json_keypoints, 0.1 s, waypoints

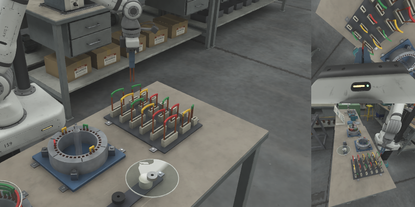R 291 447 1070, 0 1 -100, 82 -58 0, 4. Camera 1246 -345 1675, -60 59 -54, 68 73 3
{"arm": {"points": [291.2, 446.5, 1189.7, 281.5, 454.1, 1069.7, 301.0, 440.4, 1069.7]}}

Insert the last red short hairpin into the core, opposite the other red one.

{"arm": {"points": [313.9, 398.6, 1189.7, 307.5, 406.1, 1069.7, 320.6, 390.9, 1069.7]}}
